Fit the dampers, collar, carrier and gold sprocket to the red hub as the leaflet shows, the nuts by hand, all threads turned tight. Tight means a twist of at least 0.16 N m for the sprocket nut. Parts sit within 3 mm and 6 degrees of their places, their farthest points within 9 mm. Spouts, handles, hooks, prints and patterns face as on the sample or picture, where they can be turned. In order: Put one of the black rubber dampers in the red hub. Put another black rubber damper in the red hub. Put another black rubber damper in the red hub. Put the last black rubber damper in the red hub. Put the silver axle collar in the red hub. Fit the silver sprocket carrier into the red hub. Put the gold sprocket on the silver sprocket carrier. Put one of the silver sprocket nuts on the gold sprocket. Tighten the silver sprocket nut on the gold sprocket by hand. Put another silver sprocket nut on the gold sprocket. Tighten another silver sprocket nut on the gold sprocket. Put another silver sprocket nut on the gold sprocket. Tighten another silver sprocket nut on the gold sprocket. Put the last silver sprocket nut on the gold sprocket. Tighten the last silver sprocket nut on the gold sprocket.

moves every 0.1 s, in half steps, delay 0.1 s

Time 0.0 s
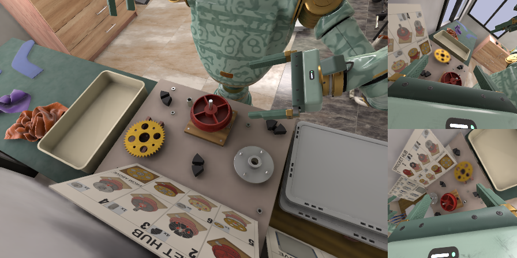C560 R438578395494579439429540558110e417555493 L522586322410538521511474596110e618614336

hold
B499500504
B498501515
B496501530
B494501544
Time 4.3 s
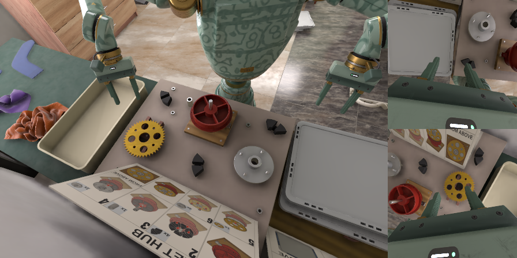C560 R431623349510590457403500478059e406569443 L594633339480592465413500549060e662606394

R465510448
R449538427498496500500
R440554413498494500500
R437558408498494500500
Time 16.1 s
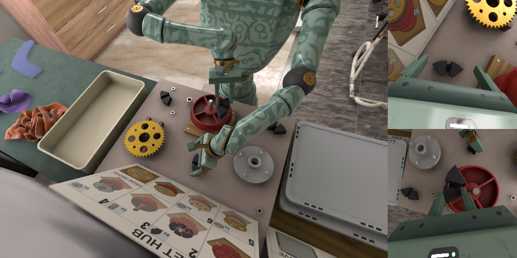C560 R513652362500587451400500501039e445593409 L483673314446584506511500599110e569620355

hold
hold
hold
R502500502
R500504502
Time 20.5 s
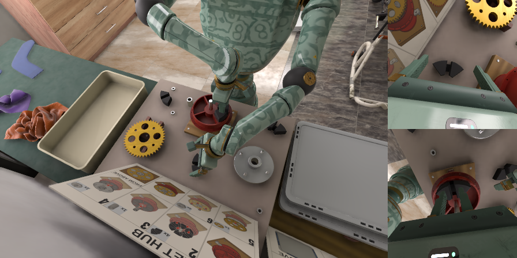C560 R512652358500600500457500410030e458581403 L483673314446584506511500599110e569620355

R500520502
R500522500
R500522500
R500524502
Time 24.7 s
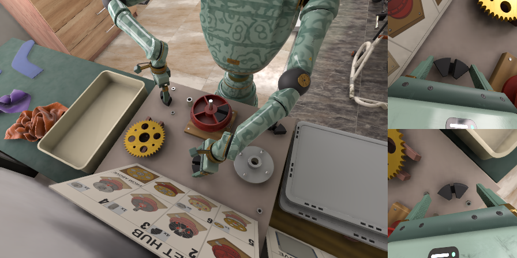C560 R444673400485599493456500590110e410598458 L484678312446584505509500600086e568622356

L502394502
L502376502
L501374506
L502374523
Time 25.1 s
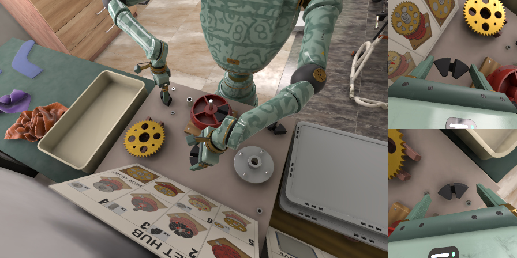C560 R444673400485599493456500590110e410598458 L484649313446584505509500600086e573611350

L503386545e525460485
L507410579500502500500e535480488
L507436607500506500500e536496493
L510468624502514500500
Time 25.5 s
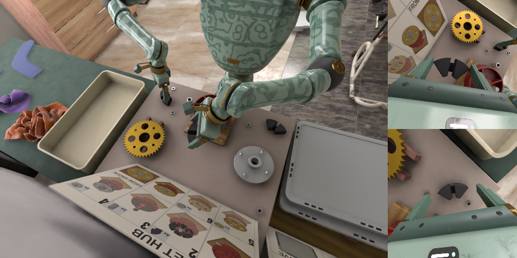C560 R444673400485599493456500590110e410598458 L485633328446584505511501599086e580606348

L511490633502522500500
L510504634502526500500
L509514630502528498500
L509540612502528498500
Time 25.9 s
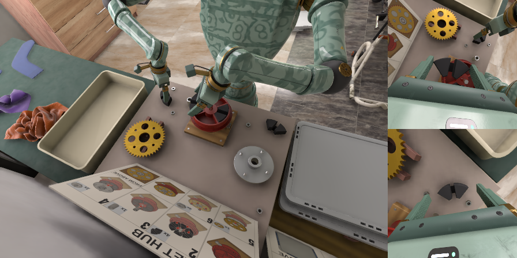C560 R444673400485599493456500590110e410598458 L488634359449584516530501595086e584609348

L507566589502526500500
L505576556502520500500
L503572525502514500500
L500554508500508500500
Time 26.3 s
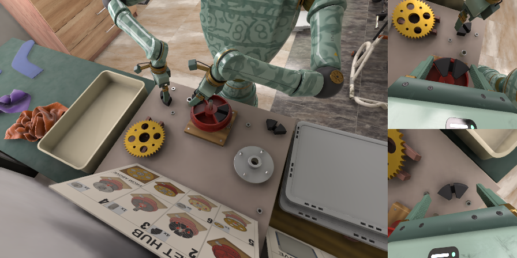C560 R444673400485599493456500590110e410598458 L488648369451584523542499591086e585618351

L500534502
L502518502
hold
hold
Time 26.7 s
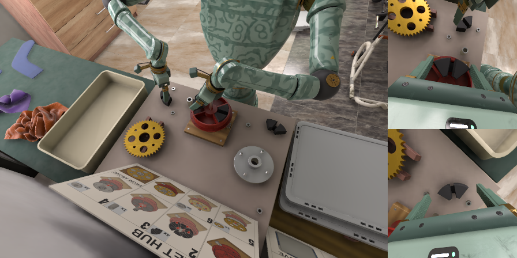C560 R444673400485599493456500590110e410598458 L488653369452584523543500590086e585621351

L500498500
hold
L500506498500496500500e503514507
L501516494500492502500e507520507
L501522494
L500520498
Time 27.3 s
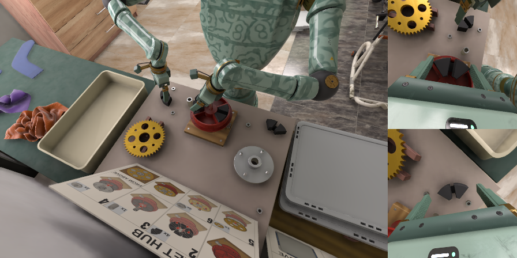C560 R444673400485599493456500590110e410598458 L488656368450584522540500592086e586623353

L500518500
L500522502
L500522502
L500520502
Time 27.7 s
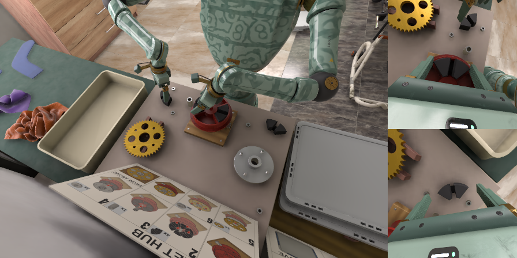C560 R444673400485599493456500590110e410598458 L489660368450584521540501592086e587625353

L500514502
hold
hold
L500508502
L500502502498500498516
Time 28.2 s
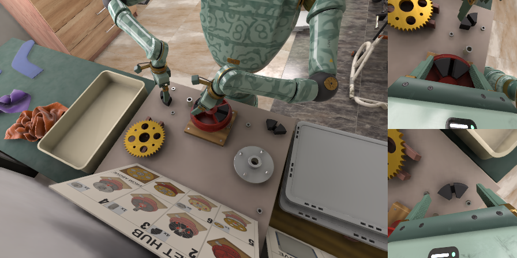C560 R445673400485599493456500590110e410598458 L489660368450584522540500592086e587625353

hold
hold
hold
L498502502
L498498500496500491500
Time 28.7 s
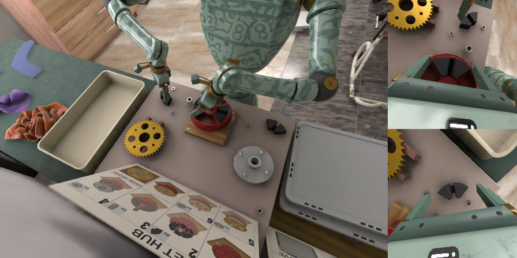C560 R445673400485599493456500590110e410598458 L489660368450584522540500592102e586625353

L500494500490500478500
L500490502483502462500
L504488501477502451500
L504488499477500451500
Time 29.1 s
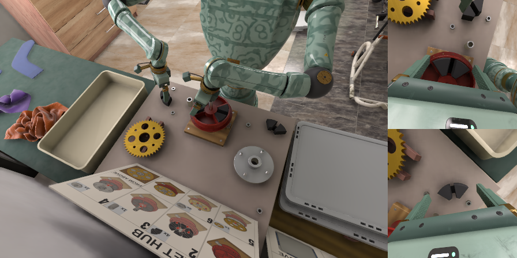C560 R444673400485599493456500590110e410598458 L489658368478597510540500592102e573612351

L505488497480498457500
L504490499484500468500
L502492500490500480460
L502496500496500489460
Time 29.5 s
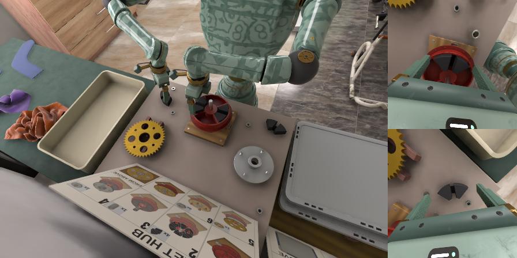C560 R444673400485599493456500590110e410598458 L489656368499600500539500592078e560600353

L502498500499500496460
L500498500500500500466
hold
hold
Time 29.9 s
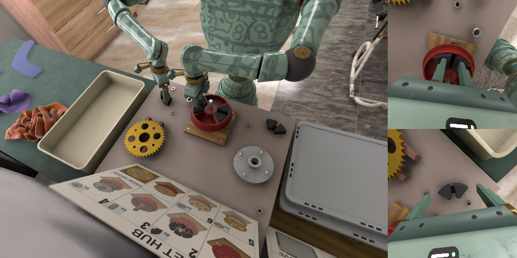C560 R444673400485599493456500590110e410598458 L489656368500600500539500592030e559600354

L502502500
L502512500
L500520502
L500524502
L502526500
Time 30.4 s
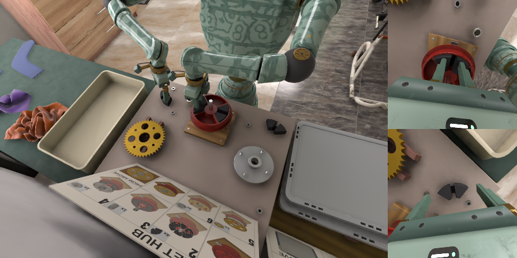C560 R444673400485599493456500590110e410598458 L489659368500600500539500592030e559602354

L502528500
L502532500
L502532500
L502532500
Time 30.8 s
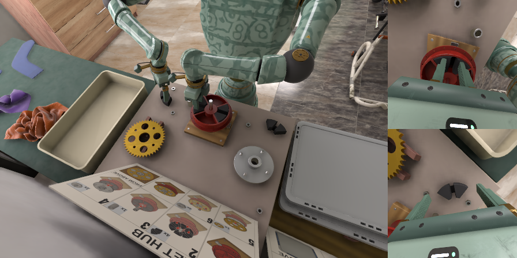C560 R445673400485599493456500590110e410598458 L489660368500600500539500592030e559602354

hold
hold
R501518496500502500500 L502512500e504516501
R503536496498504500500 L502492500
R505538497 L502472500500498502500
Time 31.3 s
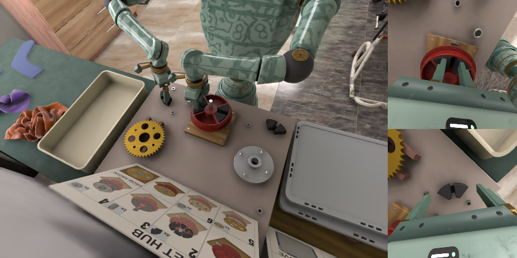C560 R445676400485599493457500590110e410601457 L489660368500600500539500592030e559603354

R504532501 L506454499500492502540
R502528502500500502500 L531442496500482502540
R502524500500500502460 L560444487499474504540
R502512498500500500460 L587472480499466506540
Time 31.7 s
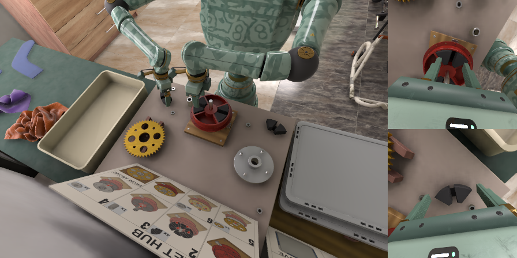C560 R445684400484598493458500591098e411604456 L496648366498600499528501596075e566597350

R502502500500500500460 L608502478501460506535
R500500500500500500490 L616516478501456506500e622534481
R500500500500500500490 L619522476499454506500e628536492
R500500502498500500490 L617522476499454504500e628528503
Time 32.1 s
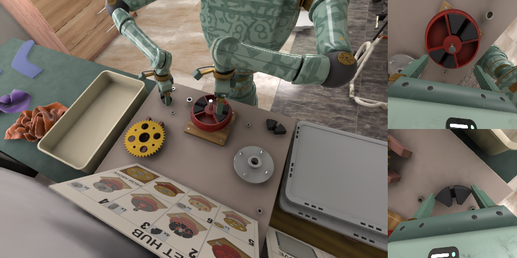C560 R445684400484598493458500591087e412604456 L519650362493600497497503600110e592603346

R500500502498500500490 L619522474501452504500
L617520476501452506500
L617520476499452506500
L617522476499454506500
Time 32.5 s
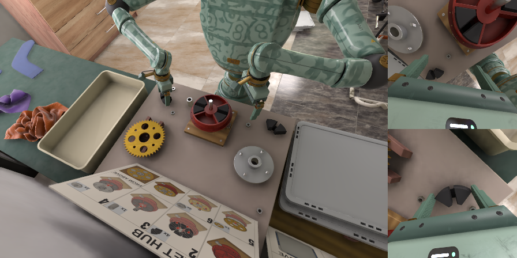C560 R445684400484598492458500591087e411604457 L542654357490599494466502594110e621607351

L612524477499458504500
L604534480499460504500
L585546482499466504500
L555556488499474504500
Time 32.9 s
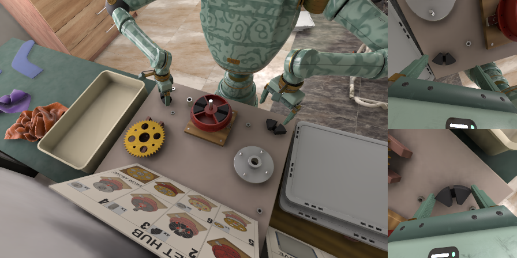C560 R445684400484598492458501591087e411604457 L565661352488599490438501579110e645606365

L527558495500480502500
L508548500500488500500
L502532500500494500500
R500502500500500500500 L500516500
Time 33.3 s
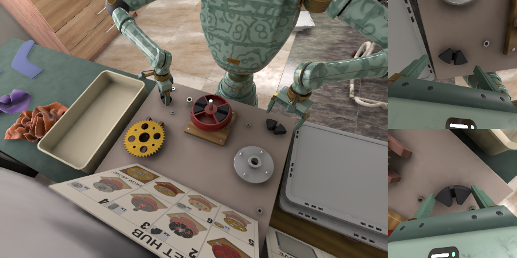C560 R445684400484598492458500591087e411604457 L570672351488599488429500570110e647608368

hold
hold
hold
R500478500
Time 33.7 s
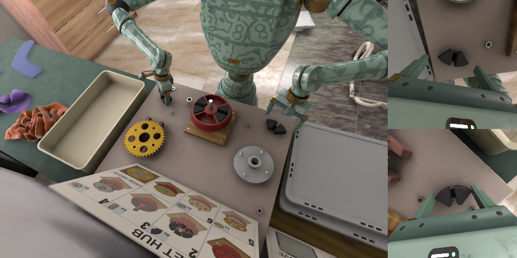C560 R445683400484598493458500591087e411604456 L571673351488599488429500570110e647608368

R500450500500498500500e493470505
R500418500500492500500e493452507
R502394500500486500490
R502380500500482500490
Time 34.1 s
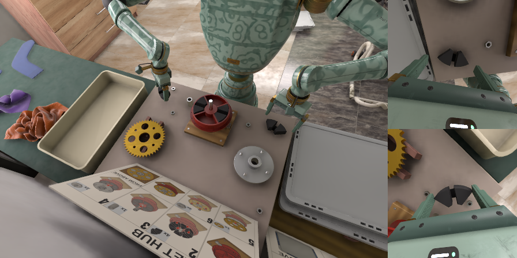C560 R445668400485598491453501588091e410595459 L570673351488599488429500570110e647608368

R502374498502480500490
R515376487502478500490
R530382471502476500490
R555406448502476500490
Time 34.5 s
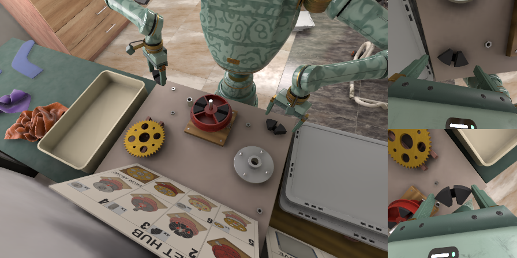C560 R448642397486598489439500579087e410583458 L570673351488599488429500570110e647609368

R575434427500476500490e537452405
R588466417500476500500
R593484412500474500500
R595496409500474498500
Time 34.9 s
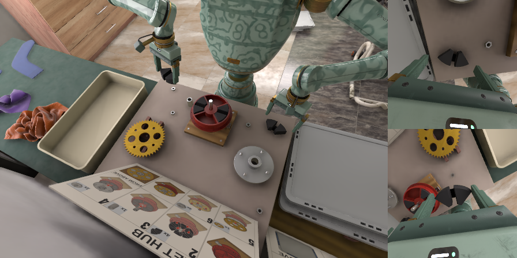C560 R466632380488599488426499567086e420575436 L571673351488599488429500570110e647608368

R593502408498476498500
R593506410498478500500
R592514414498478500500
R580542426498478500500
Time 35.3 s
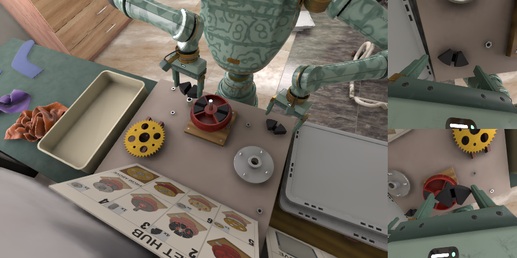C560 R486633360490599487415499553086e438576416 L570673351488599488429500570110e647608368

R558568442498482498500
R533578466496486497500
R515574485496490499500
R503556496498494500500
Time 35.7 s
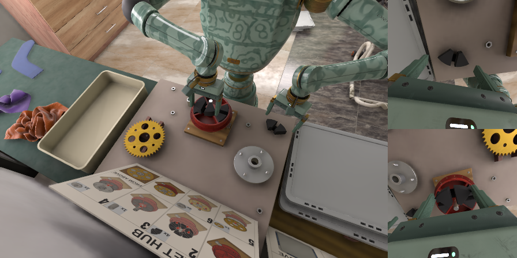C560 R494650352492599485410500543086e446585409 L570673351488599488429500570110e647608368

R500536500
R500520500
hold
hold
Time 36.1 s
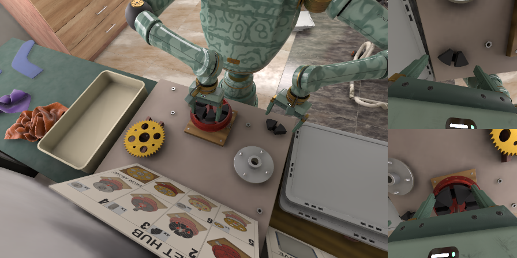C560 R494654351493599485409500542086e446588408 L571673351488599488429500570110e647608368

hold
R496508501500504500500
R494520501498506500500
R496522501
R500520502
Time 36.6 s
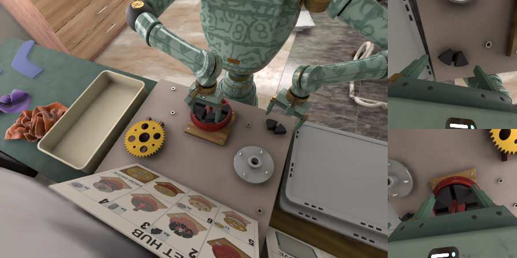C560 R494657351492598484411500545086e446591409 L571673351488599488429500570110e647608368

R500520502
R500520502
R498522502
R498522502
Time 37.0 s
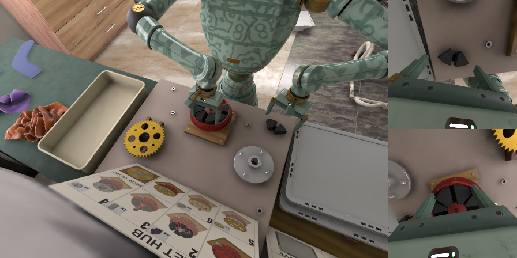C560 R494660351492598483411501545086e446592408 L571673351488599488429500570110e647608368

R498520502502502500500
R500518502500502498500
hold
hold
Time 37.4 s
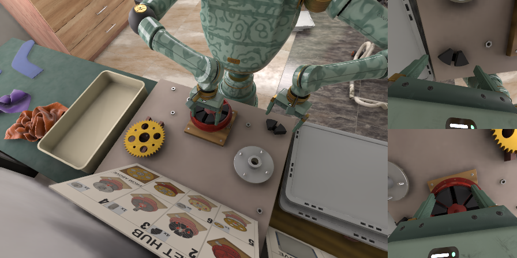C560 R494660351490598484411498545086e447592408 L571673351488599488429500570110e647608368

R500508502
R500502502501500496516
hold
R500500502
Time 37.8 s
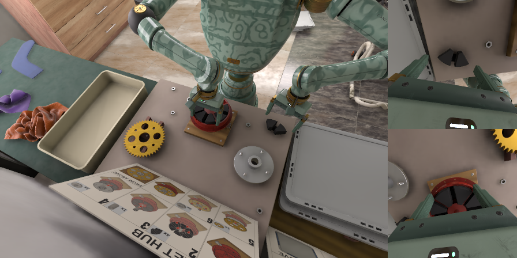C560 R494661351491598485411498545102e447592408 L571673351488599488429500570110e647608368

hold
hold
R501488504509502494500
R501476504518502489500
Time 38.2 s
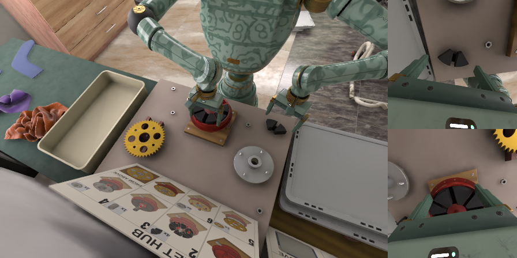C560 R494659352494599489411500546102e447592408 L570673351488599488429500570110e647608368

R502474502521500488500
R502480502518500491500
R502488502511500496500
hold
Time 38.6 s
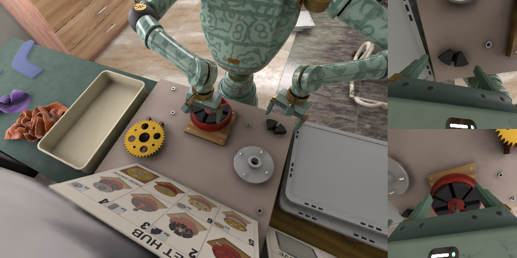C560 R494656352499600500411499545102e449590407 L571673351488599488429500570110e647608368

hold
R500500500498500500460
R500500500498500500460
R500500500500500500460
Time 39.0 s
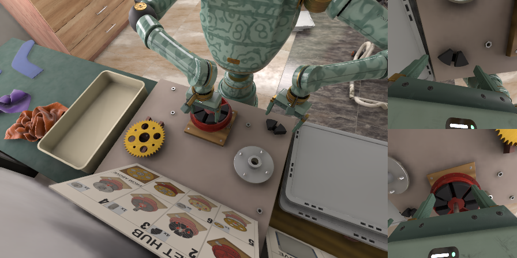C560 R494656352500600500411500545063e448590407 L571673351488599488429500570110e647608368

R500500500500500500467
hold
hold
R500500502
R500510502
